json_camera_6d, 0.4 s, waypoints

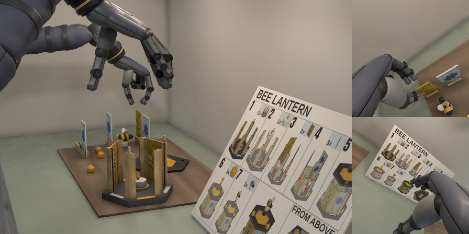R -78 -58 967, 1 98 22, 97 -7 25, 96, tips 15 -12 123, 21 106 124, 4 106 125, -13 107 122, -28 104 102. L -112 -50 1723, 1 98 22, -94 9 -34, 20, tips 15 -29 124, 24 -64 126, 6 -64 125, -10 -40 66, -21 -39 60. Camera 470, -1 -98 -22
{"right": {"position": [-0.078, -0.058, 0.967], "rotation": [-0.257, -0.211, 0.943, 0.966, -0.065, 0.248], "gripper": 0.096, "thumb": [0.015, -0.012, 0.123], "index": [0.021, 0.106, 0.124], "middle": [0.004, 0.106, 0.125], "ring": [-0.013, 0.107, 0.122], "little": [-0.028, 0.104, 0.102]}, "left": {"position": [-0.112, -0.050, 1.723], "rotation": [0.350, 0.198, -0.915, -0.937, 0.086, -0.340], "gripper": 0.020, "thumb": [0.015, -0.029, 0.124], "index": [0.024, -0.064, 0.126], "middle": [0.006, -0.064, 0.125], "ring": [-0.010, -0.040, 0.066], "little": [-0.021, -0.039, 0.060]}}

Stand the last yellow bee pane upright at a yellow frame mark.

{"right": {"position": [-0.078, -0.058, 0.966], "rotation": [-0.256, -0.211, 0.943, 0.967, -0.065, 0.248], "gripper": 0.096, "thumb": [0.015, -0.012, 0.123], "index": [0.021, 0.106, 0.124], "middle": [0.004, 0.106, 0.125], "ring": [-0.013, 0.107, 0.122], "little": [-0.028, 0.104, 0.102]}, "left": {"position": [-0.110, -0.027, 1.729], "rotation": [0.344, 0.202, -0.917, -0.939, 0.086, -0.333], "gripper": 0.020, "thumb": [0.015, -0.030, 0.124], "index": [0.024, -0.064, 0.125], "middle": [0.006, -0.064, 0.125], "ring": [-0.010, -0.040, 0.066], "little": [-0.021, -0.039, 0.060]}}
